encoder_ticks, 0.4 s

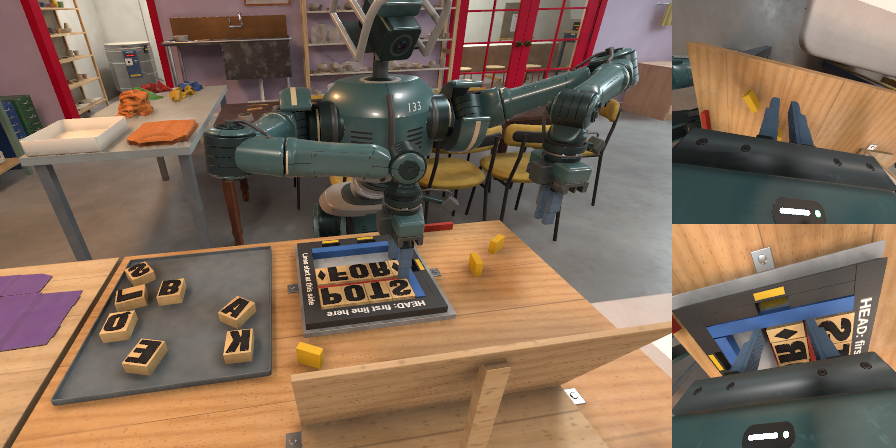R joints 98 23 -96 107 -83 85 -8, 394 -39 44, 0 0 -100, 100 3 0, 58. L joints 134 58 -124 119 -69 84 -36, 381 260 115, 0 1 -100, 100 2 0, 14. Torso joints 318. Base. Camera 978 -230 482, -86 10 -50, 13 99 -2
3165,2314,960,3268,1100,3021,1954,58,3570,2713,636,3401,1258,3009,1637,14,318,0,0,2048

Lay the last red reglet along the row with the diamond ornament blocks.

3166,2314,960,3267,1098,3020,1954,52,3569,2713,636,3401,1258,3009,1637,14,318,0,0,2048
